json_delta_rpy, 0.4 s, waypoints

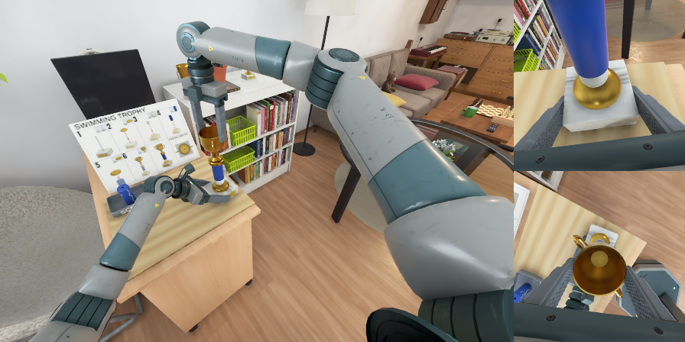R 721 -100 296, 0 0 -100, -81 -59 0, 80. L 717 -90 29, 30 -71 -64, -92 -39 0, 100. Camera 135 -30 636, 70 -27 -66, -36 -93 0

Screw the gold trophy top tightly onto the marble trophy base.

{"right": {"position": {"x": -0.9, "y": -0.2, "z": 0.0}, "rotation": {"roll": -0.2, "pitch": 0.5, "yaw": -56.6}, "grip": 0.55}, "left": {"position": {"x": 0.0, "y": -0.3, "z": 0.1}, "rotation": {"roll": -0.1, "pitch": 0.3, "yaw": 0.0}, "grip": 0.70}}
